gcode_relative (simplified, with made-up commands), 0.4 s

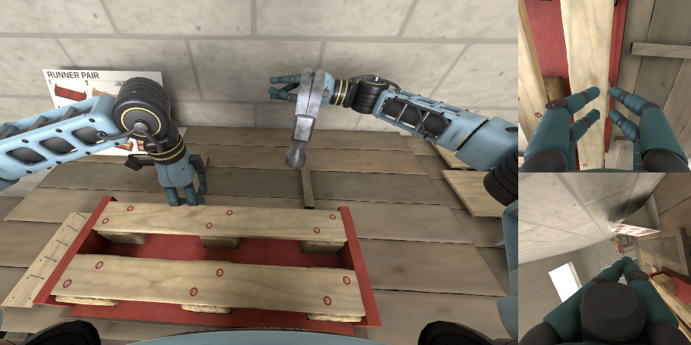R 617 -56 272, 25 97 0, -31 8 -95, 0, tips 19 22 128, 19 31 141, -19 11 140, -19 -12 140. L 368 147 138, 0 -5 -100, 100 0 0, 12, tips 19 14 131, 19 -14 131, -19 -14 131, -19 14 131. Base. Head 0 50. Camera 131 -6 506, 63 0 -77, 0 -100 0

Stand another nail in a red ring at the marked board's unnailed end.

T1 G91 G1 X0.0 Y1.2 Z0.1
T1 M100 (middle) 0.0 5.2 1.3
T2 G91 G1 X0.0 Y1.0 Z-0.1 A0.0 B0.0 C0.0 S12.1
M100 (base) -1.3 74.8 -0.5
